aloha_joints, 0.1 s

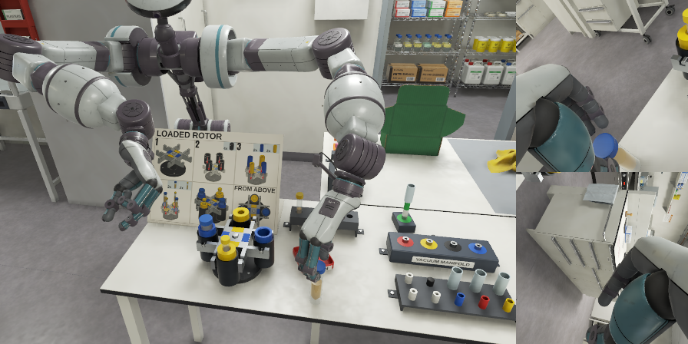R joints 131 12 -109 91 -148 55 -157, 897 151 245, 77 -37 -53, 42 91 -1, 16, tips 22 33 153, 23 84 155, 9 54 93. L joints -42 121 47 64 139 -42 -47, 851 579 125, 1 0 -100, -87 49 0, 43, tips 22 -27 153, 30 -90 154, 6 -90 154. Torso joints 424. Base. Camera 1454 551 698, -86 -14 -50, -15 99 -3
[-0.733, 2.114, 0.821, 1.126, 2.418, -0.730, -0.814, 0.36, 0.022, -0.027, 0.153, 0.030, -0.090, 0.154, 0.006, -0.090, 0.154, 2.288, 0.212, -1.909, 1.583, -2.577, 0.958, -2.742, 0.13, 0.022, 0.033, 0.153, 0.023, 0.084, 0.155, 0.009, 0.054, 0.093, 0.424, 0.000, 0.000, 0.000]

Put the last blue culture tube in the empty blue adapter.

[-0.741, 2.112, 0.825, 1.127, 2.421, -0.722, -0.819, 0.36, 0.022, -0.026, 0.153, 0.030, -0.090, 0.154, 0.006, -0.090, 0.155, 2.289, 0.212, -1.909, 1.585, -2.577, 0.959, -2.741, 0.13, 0.022, 0.032, 0.153, 0.023, 0.083, 0.155, 0.008, 0.055, 0.092, 0.424, 0.000, 0.000, 0.000]
